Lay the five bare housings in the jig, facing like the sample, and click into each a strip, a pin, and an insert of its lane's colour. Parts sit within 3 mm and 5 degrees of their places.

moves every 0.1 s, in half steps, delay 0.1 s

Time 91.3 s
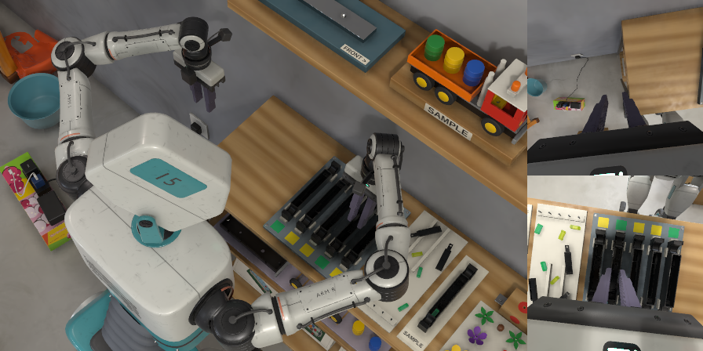C560 R552921463484597482427501568019e558855400 L458902538501600500574499433034e386855537

R511498494518498484500e510486452
R517502491525498477500e512488432
R513506493522500480500e510496440
R506512497511500491500
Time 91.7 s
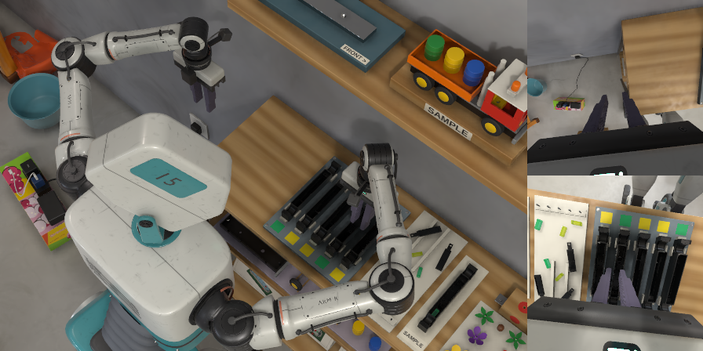C560 R554921462496600495426501568019e560854390 L458902538501600500574499433034e386855537

R503518500
R503522503
R503516503
R504510504
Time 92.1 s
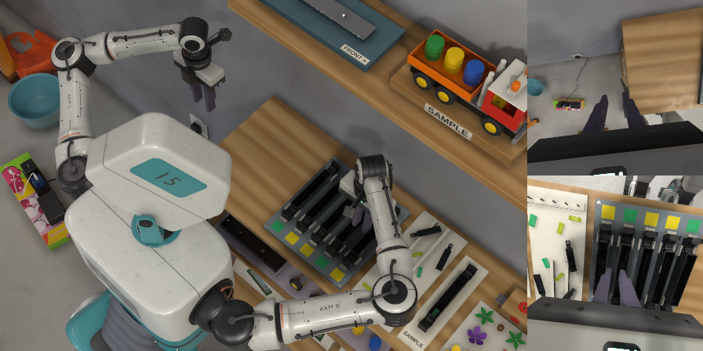C560 R555925461500600500426500568019e560855387 L458902538501600500574499433034e386855537

R504508507
R504508507
R504510504
R503512503
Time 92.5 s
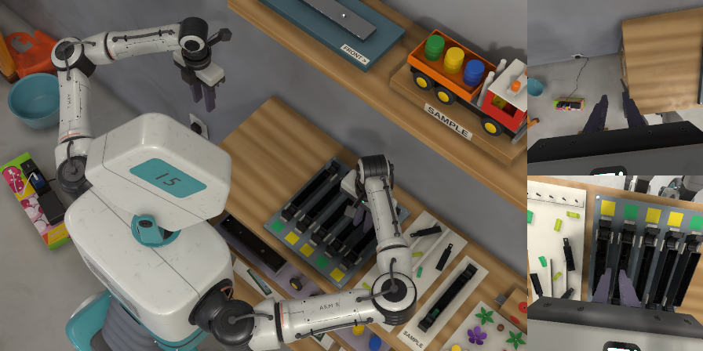C560 R556927463500600500426500568019e560856388 L458902538501600500574499433034e386855537

R501514501
R501520501
R504524501
R504530501
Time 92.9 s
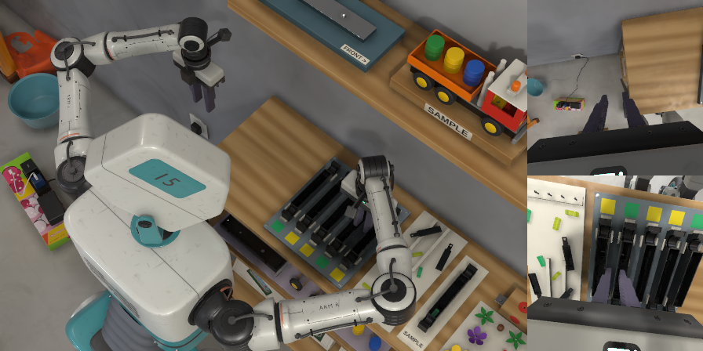C560 R556927463500600500426500568019e560856388 L458902538501600500574499433034e386855537

R504530501
hold
R504530501
hold
hold
